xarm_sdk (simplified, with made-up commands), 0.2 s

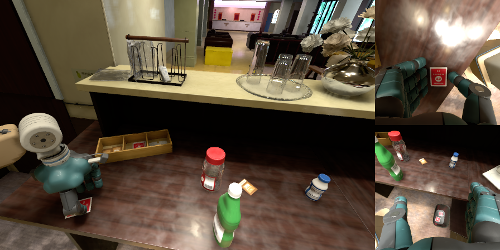R 590 -307 950, 56 50 -66, 71 -71 6, 156, tips 0 -96 181, 43 93 184, 14 93 184, -14 93 184, -43 93 184. L 333 406 812, 5 1 -100, -47 -88 -3, 55, tips 0 42 181, 43 -39 184, 14 -39 184, -14 -39 184, -43 -39 184. Camera 320 -49 1317, 62 55 -56, 68 -73 3
right.set_servo_cartesian([589.6, -307.3, 949.7, 174.7, -48.7, 49.0])
right.set_gripper_position(850)
right.move_thumb(0.0, -95.8, 180.6)
right.move_index(42.7, 92.8, 183.7)
right.move_middle(14.2, 92.8, 183.7)
right.move_ring(-14.2, 92.8, 183.7)
right.move_little(-42.7, 92.8, 183.7)
left.set_servo_cartesian([332.9, 405.7, 811.5, -178.3, -2.1, -28.3])
left.set_gripper_position(300)
left.move_thumb(0.0, 42.1, 180.7)
left.move_index(42.7, -38.9, 183.7)
left.move_middle(14.2, -38.9, 183.7)
left.move_ring(-14.2, -38.9, 183.7)
left.move_little(-42.7, -38.9, 183.7)

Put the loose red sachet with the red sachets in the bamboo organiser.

right.set_servo_cartesian([589.5, -307.4, 949.7, 174.6, -48.8, 49.0])
left.set_servo_cartesian([326.5, 405.5, 808.8, -179.9, -0.4, -28.1])
left.set_gripper_position(302)
left.move_thumb(0.0, 42.4, 180.6)
left.move_index(42.7, -39.0, 183.7)
left.move_middle(14.2, -39.0, 183.7)
left.move_ring(-14.2, -39.0, 183.7)
left.move_little(-42.7, -39.0, 183.7)
